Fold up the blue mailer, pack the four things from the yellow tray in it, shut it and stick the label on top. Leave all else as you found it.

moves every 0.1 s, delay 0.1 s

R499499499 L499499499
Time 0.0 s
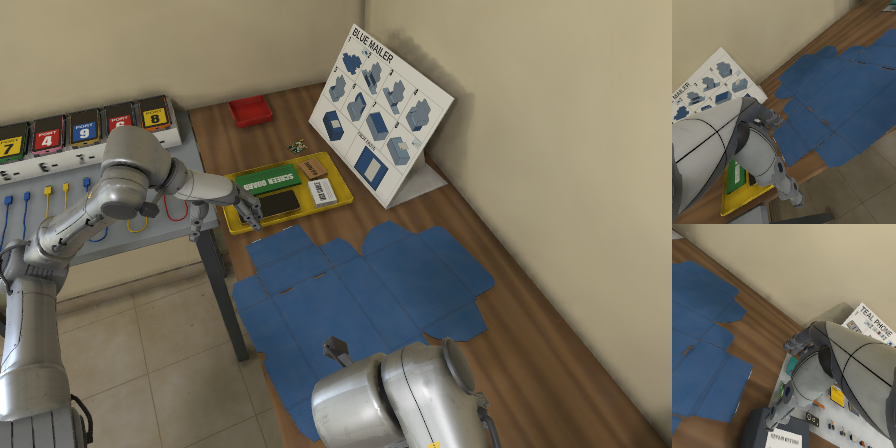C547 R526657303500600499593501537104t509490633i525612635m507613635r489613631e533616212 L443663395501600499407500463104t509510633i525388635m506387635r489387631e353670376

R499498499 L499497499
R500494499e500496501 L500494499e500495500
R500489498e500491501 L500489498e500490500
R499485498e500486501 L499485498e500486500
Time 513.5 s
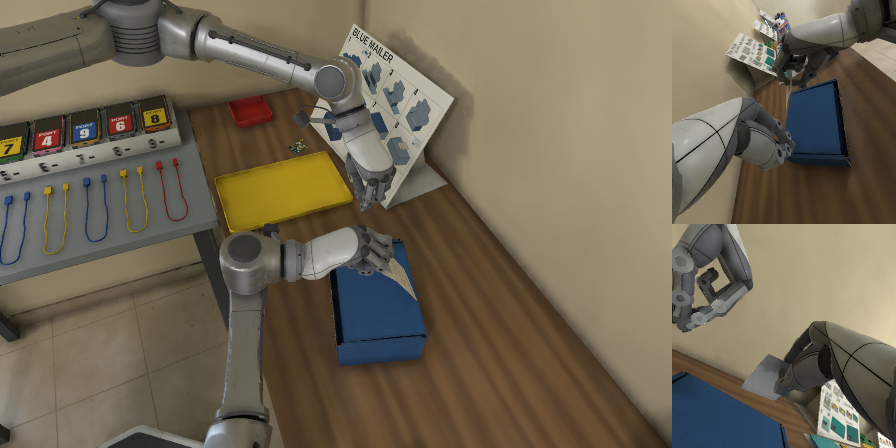C547 R517653368573567508567426508000t519548620i520559623m507548568r489547560e462652274 L509653405498600499440500580000t519449631i525442636m505459628r489453560e414577428

Rt500518492 Lt503473484
R499500499t500518492 L500499498t503473484
R499506499500501500500t500518492 L507504491500501500500t503473484
R499512499500502500500t500517492 L516510484t503473484
R500514498t500517492 L521513478t503473484
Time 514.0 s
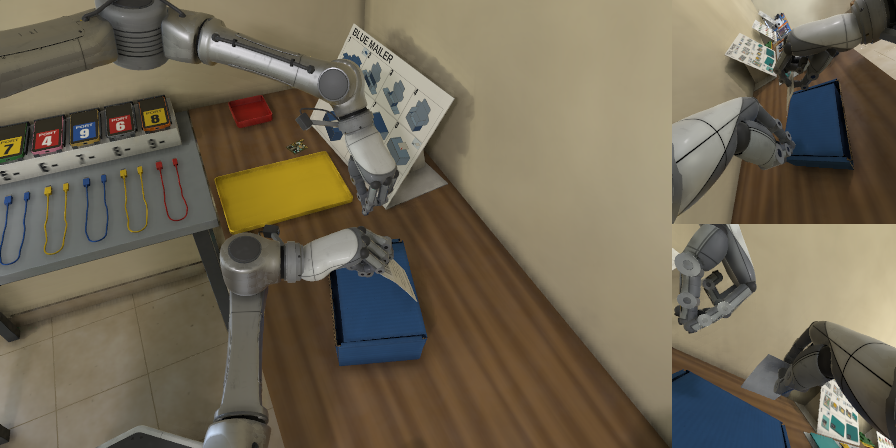C547 R517656368574567507567426507000t519548621i520559623m507548568r489547560e461653275 L512655402498600499441500581000t519449631i525442636m505459628r489453560e418579425

R499513498t500518492 L521513476t503473484
R492514498500500497500t500518492 L516513472501501499500t503473484
R486516498501499494500t500517492 L510512468t503473484e517508481
R483519497501500492500t500517492 L506511466t503473484e514505484
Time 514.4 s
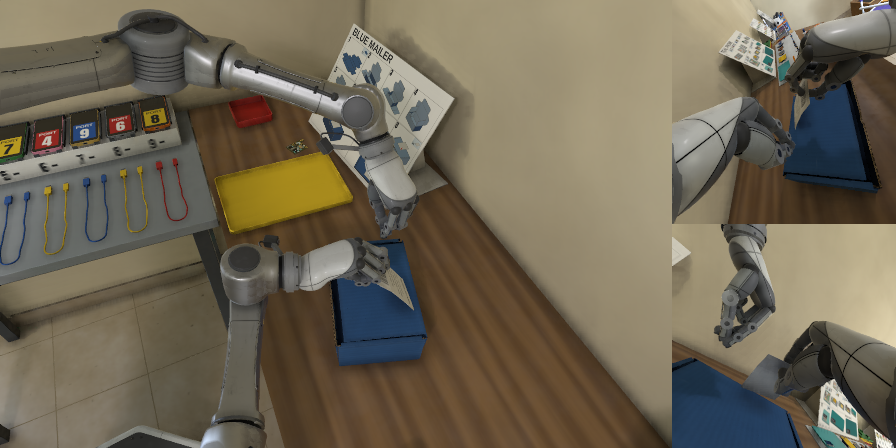C547 R514662367576564507564423507000t519548621i520559623m507548568r489547560e458654274 L520662390498600499442500581000t519449631i525442636m505459628r489453560e426584416

R483522497501500492500t500518492 L504510466t503473484e512505486
R485522498501500492500t500518492i505478483 L503511466t503473484
R488519499501500493500t500518492 L503510467t503473484
R492512499500500496500t500518492 L503511468t503473484
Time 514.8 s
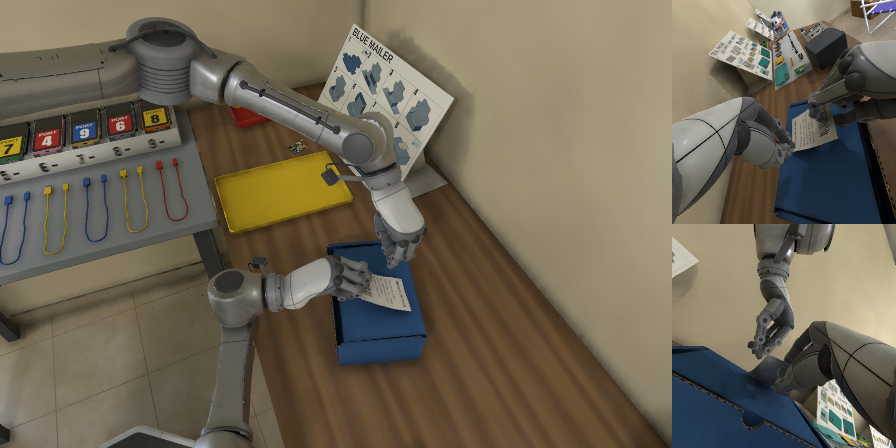C547 R508671367583555507554416506000t519548621i520559623m507548568r489547560e454657274 L522666377498600499442500581000t519449631i525442636m505459628r489453560e430585411

Rt500518491 L502513470t503473484
Rt500518491 L501515480t503473484
R500499499t500518492 L500515490t503473484
Rt500518492 L500516498t503473484e504512489
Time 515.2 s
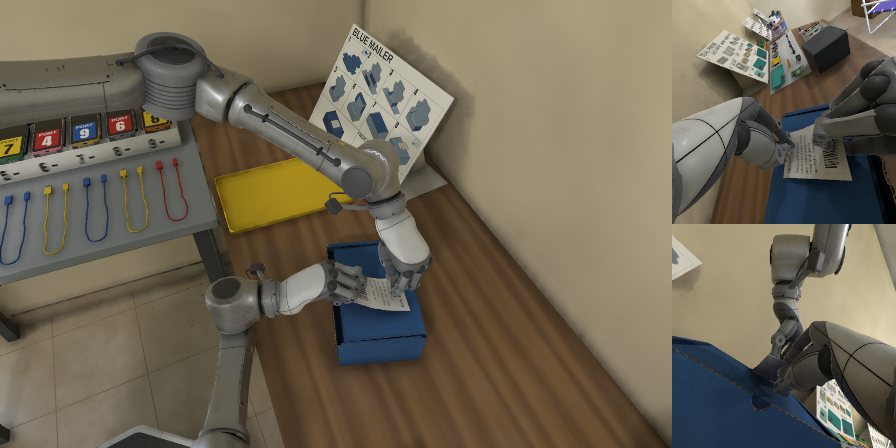C547 R508672366584554507554416506000t519548621i520559623m507548568r489547560e454657274 L523672368498600499442500581000t519449631i525442636m505459628r489453560e432588407

Rt499518492 L500514500t503473484
Rt500518491 L499509500t503473484
Rt500521490i505476483 Lt503472484
Rt500521490 Lt503472484
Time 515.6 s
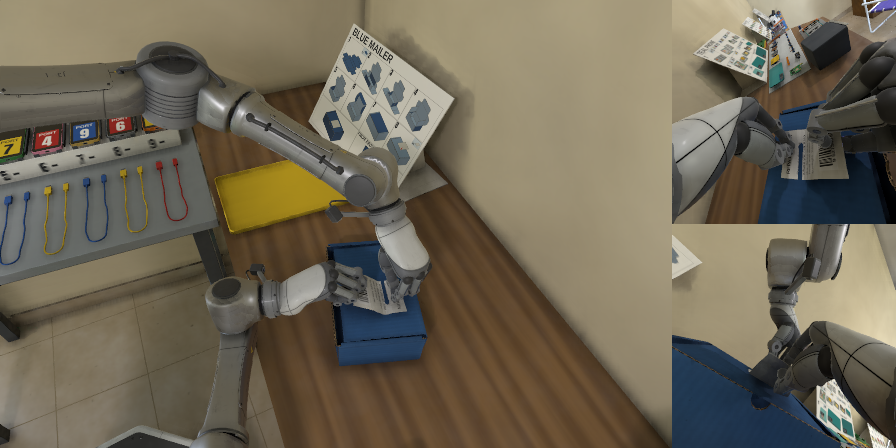C547 R508672366584554507554416506000t519547622i520559623m507548568r489547560e454657274 L523675368499600499442501581000t519449632i525443636m505459628r489453560e433591405

Rt500521490 Lt503472484
Rt500521489 Lt503472484
Rt500521489i505476482 Lt503472484
Rt500517491i504480486 Lt503472484
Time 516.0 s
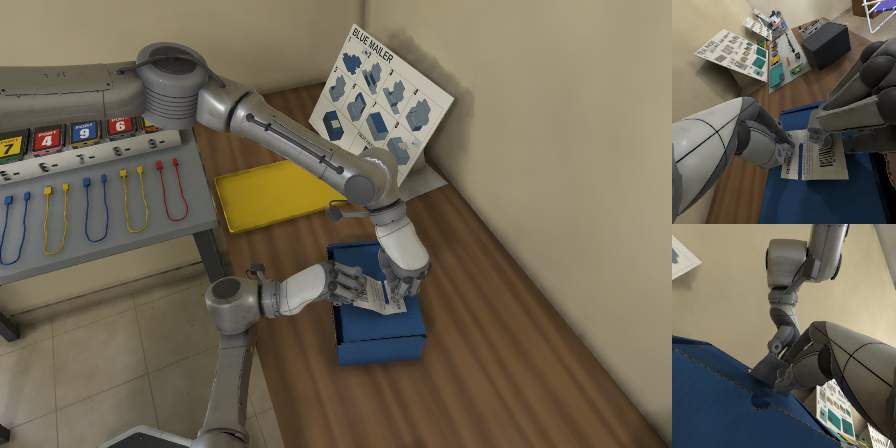C547 R508672366584554507554416506000t519547622i520558623m507548568r489547560e454657274 L523675368499600499442501581000t519449632i525443636m505459628r489453560e433591405

Rt500507497i502492495 Lt503472484
Rt500499500i500501500 Lt503472484
Lt503472484
Rt500499500i499501500 Lt503472484
Rt500499500i500501500 Lt503472484
Rt500497500i500503500 Lt503472484
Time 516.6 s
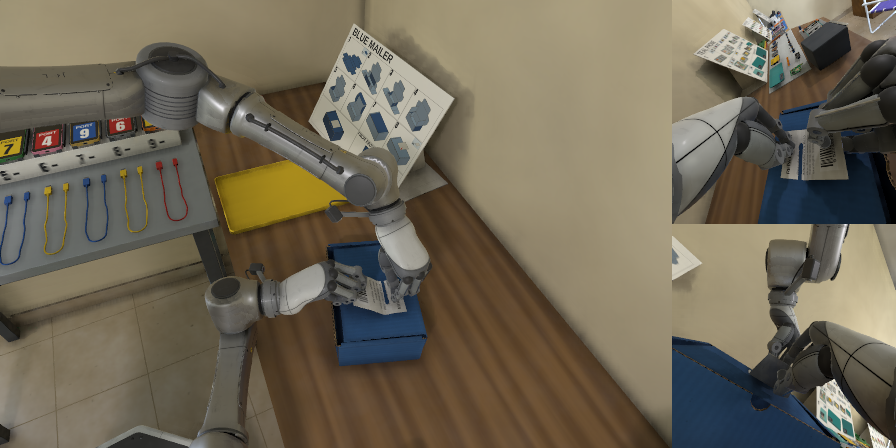C547 R508672366584554507554416506000t519546622i520560623m507548568r489547560e454657274 L523675368499600499442501581000t519449632i525443636m505459628r489453560e433591405

Rt498491500i499506500m500499503r500499503 Lt503472484
Rt498486500i499509500m500499506r501498506 Lt503472484
Rt497482499i498511500m500500506r501497507 Lt503472484
Rt498484499m499500507r500498507 Lt503472484
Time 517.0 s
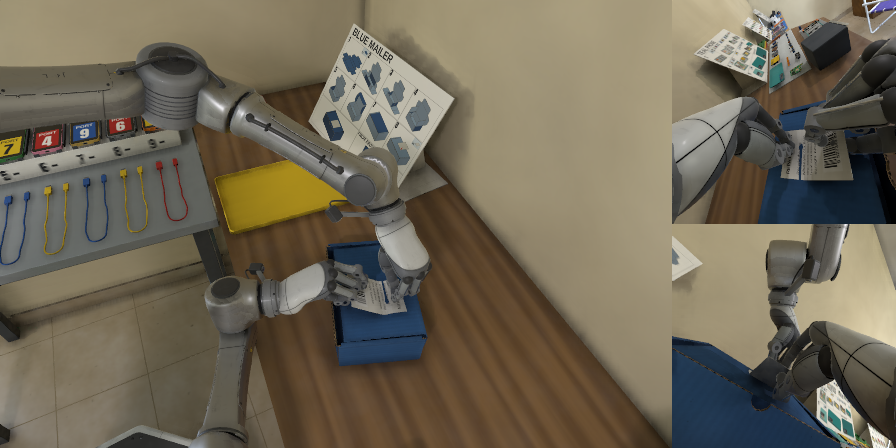C547 R508672367584554507554416506006t517535622i519568623m507547572r489545565e454657274 L523675368499600499442501581000t519449632i525443636m505459628r489453560e433591405

Rt498486499i499503500m499500506 Lt503472484
Rt498487500m500500505r500500503 Lt503472484
Rt498487500m500500503 Lt503472484
Lt503472484
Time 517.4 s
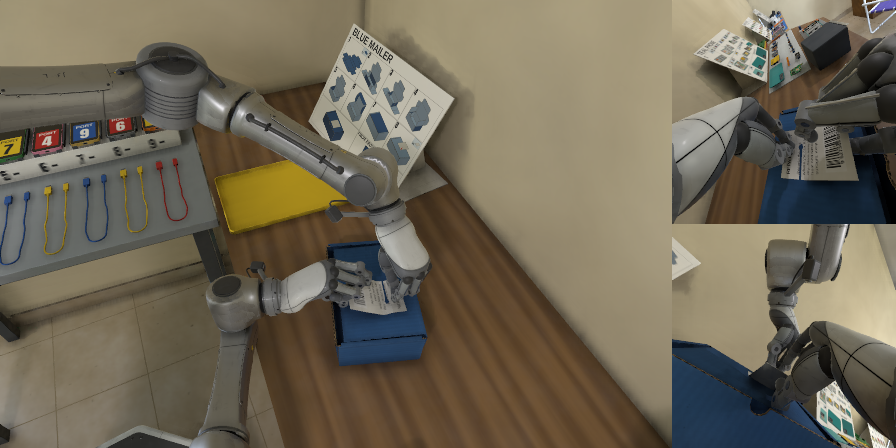C547 R508671367584554507554416506013t517531621i518573623m507547579r489543571e454656274 L523675368499600499442501581000t519449632i525443636m505459628r489453560e433591405

Rt498487501 Lt503472484
Lt503472484
Rt498487501 Lt503472484
R493503498t498487501 Lt503472484
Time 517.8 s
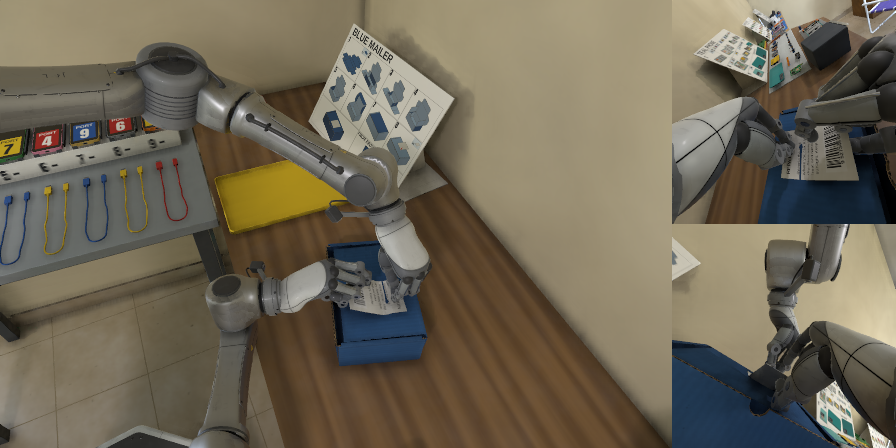C547 R508671367584554507554416506014t516530621i518573623m507547580r489543571e454656274 L523675368499600499442501581000t519449632i525443636m505459628r489453560e433591405

R487503498 Lt503472484
R483502498t498487501 Lt503472484
R480501499 Lt503472484
R479501499e495503501 L499509501t503472484
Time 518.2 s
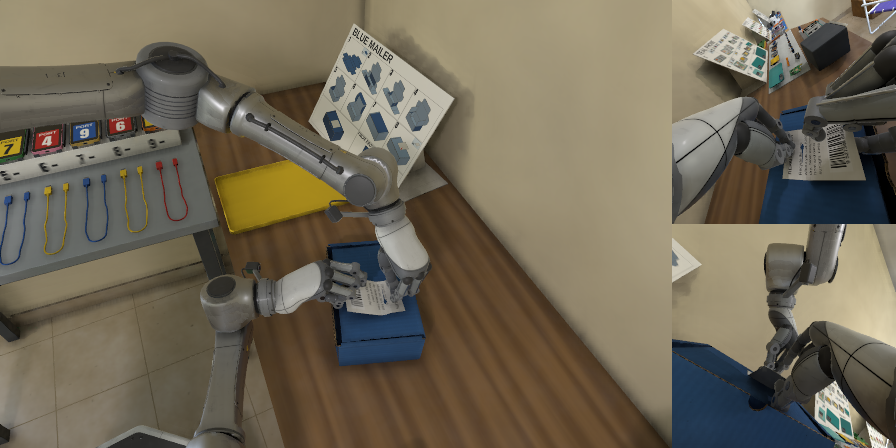C547 R505671366584554507554416506015t516529623i518573623m507547580r489543571e452658274 L523675368499600499442501582000t519449632i525444636m505459628r489453560e433591405

R479500499t498487499 Lt503472484
R485501500 Lt503472484
R493503500500500500500 Lt503472484
Rt500501500 Lt503473484
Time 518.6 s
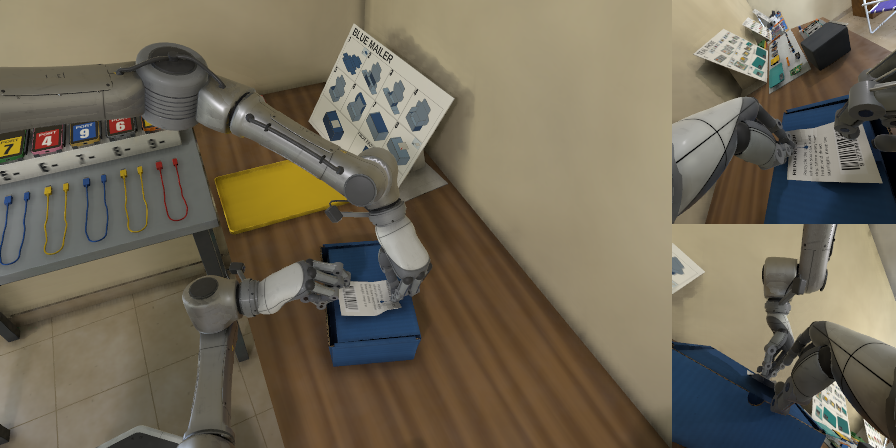C547 R498671366584554508554416506024t515520622i518573623m507547580r489543571e450659274 L523675368499600499442501581000t519449632i525443636m505459628r489453560e433591405

Rt501505501 Lt503473484
Rt501507501 Lt503473484
Rt501507500 Lt503473484
Rt501506500 Lt503473484
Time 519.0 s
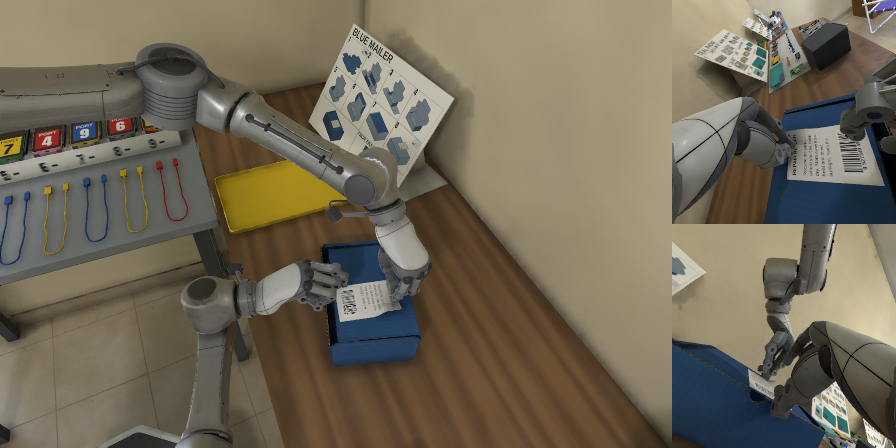C547 R498671366584554507553416506019t515525623i518573623m507547580r489543571e450658274 L523675368499600498442501581000t519449631i525443636m505459628r489453560e433591405

R500499499 L498508501t503473484
R495491494500500503500 L498503501t503473484
R489483488500499507500 L499496500501499501500t503473484
R487480476499499510500 L498492495t503473485
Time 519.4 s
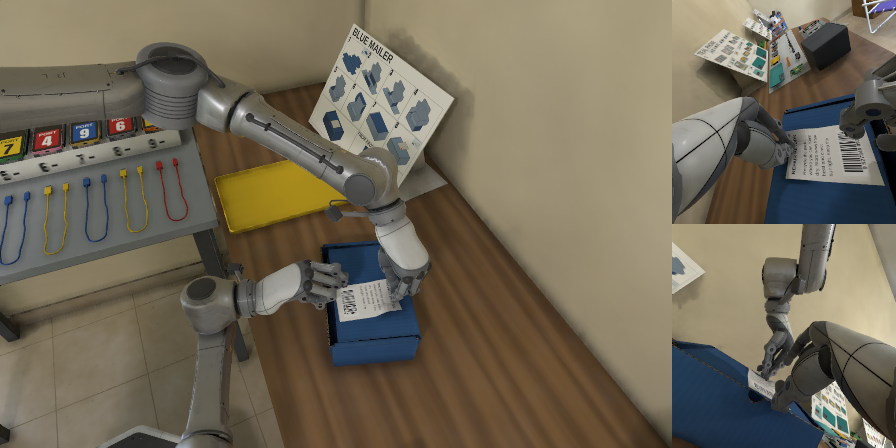C547 R497669364582556508556417506014t516529623i518573623m507547580r489543571e450660271 L523675368499600499442500581000t519448631i525442636m505459628r489453560e433590406

R487481464499500511500 L497490490t503474485
R492483455499501511500 L496496488t503474485
R499483451499501511500e502503462 L496504488t503474485i495522490
R506484450498500512500e506500460 L498509492t503474485
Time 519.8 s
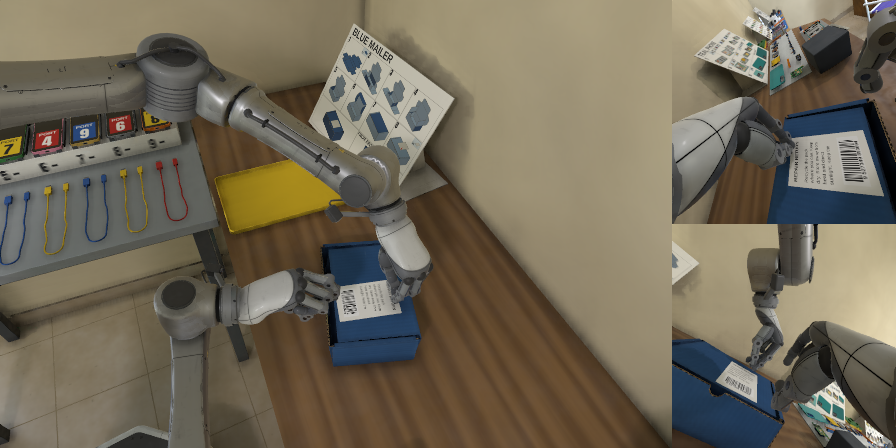C547 R492662349571570507569428508014t516529623i518573623m507547580r489543571e449662256 L522673365498600499441500581000t519448631i525442636m505459628r489453560e433589406

R510485450498500512500e505499461 L499511497t503474485
R510486450498501512500e503498463 L499508499t503474485
R510486451498501511500e503497465 L498506500t503474485
R510487456499501510500e503496469 L498501500t503474485
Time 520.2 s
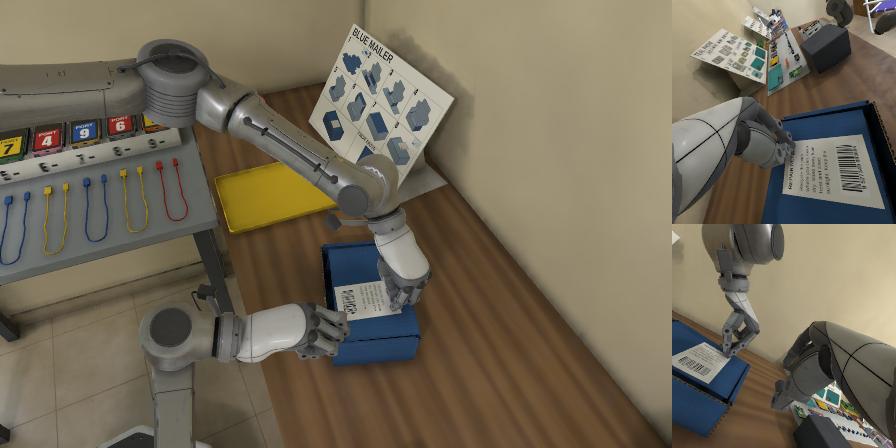C547 R495656328558582506581442510014t516529623i518573623m507547580r489543571e450661239 L522675363499600499441500581000t519448631i526443636m505459628r489453560e434590405

R509488463499501508500e503496475 L498496500t503474485
R505492478499501505500e503496486 L492492499t503474485i494521490
R500496491e501498496 L485489499t503474485
L480496500t503474485
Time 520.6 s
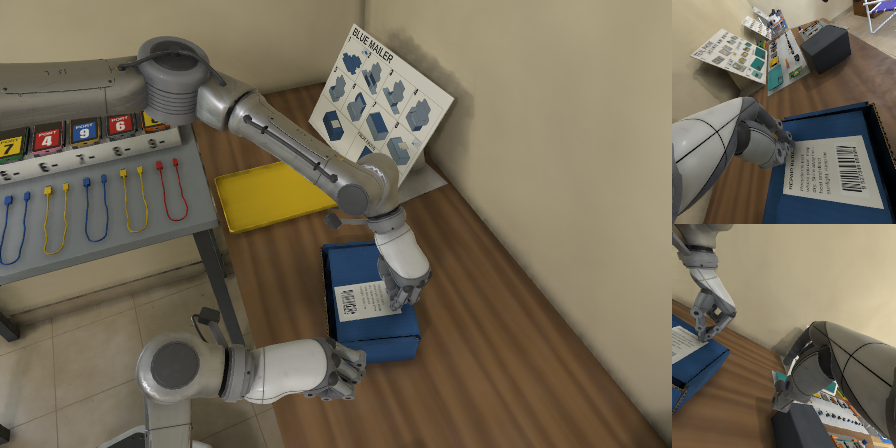C547 R498653315548587506587451510014t516529623i518573623m507547580r489543571e451660231 L521673363498600499441499581000t519447631i527443636m505459628r489453560e432586408

L481504500t503475485
L488510500t503475485e497504503
L495511500t503475485e500507498
L499507500t503475485e502507496
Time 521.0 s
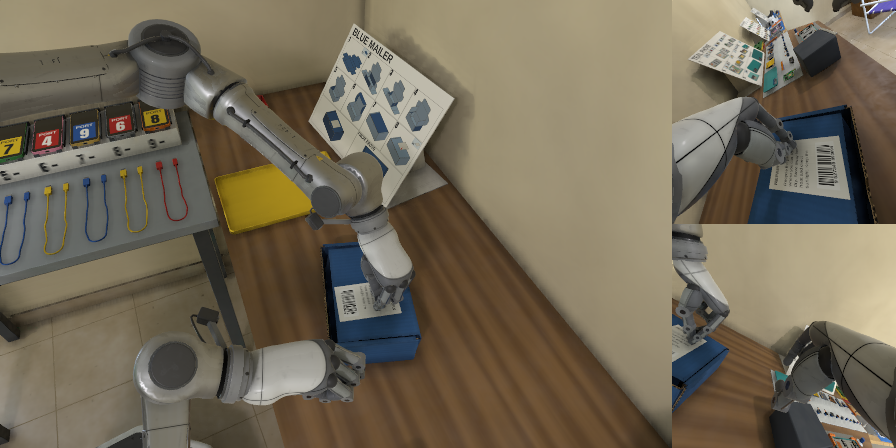C547 R498652315549587505587451509014t516529623i518573623m507547580r489543571e451660232 L515675363499600499441500581000t519447631i528444636m505459628r489453560e430586411

Lt503475486
L499500500t503475486
L498495500t503475486
L492492504t503475485
